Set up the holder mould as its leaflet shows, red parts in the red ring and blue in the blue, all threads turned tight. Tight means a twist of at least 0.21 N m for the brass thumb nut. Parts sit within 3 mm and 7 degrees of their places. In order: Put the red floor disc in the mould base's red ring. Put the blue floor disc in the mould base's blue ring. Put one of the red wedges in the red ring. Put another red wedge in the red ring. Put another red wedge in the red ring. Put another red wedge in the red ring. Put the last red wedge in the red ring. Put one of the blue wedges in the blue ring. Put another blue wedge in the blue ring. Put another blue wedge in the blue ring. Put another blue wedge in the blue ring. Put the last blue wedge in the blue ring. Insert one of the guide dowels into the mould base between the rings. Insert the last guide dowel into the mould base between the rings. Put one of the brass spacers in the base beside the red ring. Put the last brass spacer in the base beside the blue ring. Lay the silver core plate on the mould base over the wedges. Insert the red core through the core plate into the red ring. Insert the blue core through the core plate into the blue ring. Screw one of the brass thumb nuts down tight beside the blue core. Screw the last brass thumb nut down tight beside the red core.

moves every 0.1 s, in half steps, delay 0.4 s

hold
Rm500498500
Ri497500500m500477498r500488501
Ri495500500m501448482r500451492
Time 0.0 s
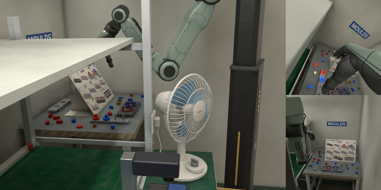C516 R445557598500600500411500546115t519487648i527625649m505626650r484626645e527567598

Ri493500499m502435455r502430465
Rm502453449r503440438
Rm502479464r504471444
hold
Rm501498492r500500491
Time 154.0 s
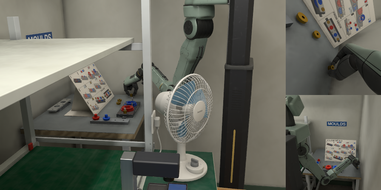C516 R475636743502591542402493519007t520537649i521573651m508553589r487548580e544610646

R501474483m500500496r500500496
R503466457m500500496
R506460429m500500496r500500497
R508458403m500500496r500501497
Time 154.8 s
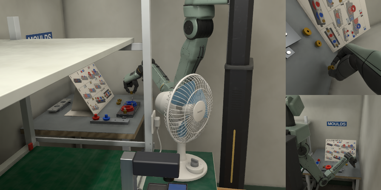C516 R476628731501591542402493519005t519538648i521571650m508553582r487549573e546612641

R507490405
R504502436
R504510461r499501499
R501508483
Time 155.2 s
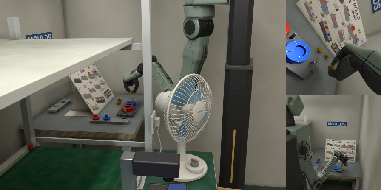C516 R478620701501591542402493519005t519538648i521571650m509553577r487550569e553618623

hold
R500500500
hold
hold
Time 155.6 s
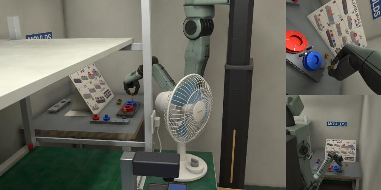C516 R479621691502591541402493519006t519538648i521571650m508554576r486551567e557619617

R500500500501502502500
R499502498
R501506497
R500506500
R500506500
R500508500
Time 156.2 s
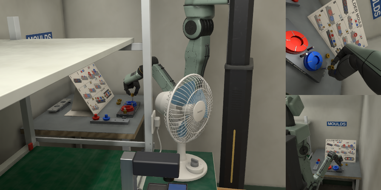C516 R479621691501591541402493520006t519538648i521571650m508554576r486551567e558619616

R500508500
R500506500
R499504498
hold
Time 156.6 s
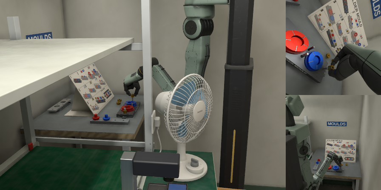C516 R479623691501591541402492520006t519538648i521571650m508554576r486551567e559619615

R500500500
Rt503509498
hold
hold
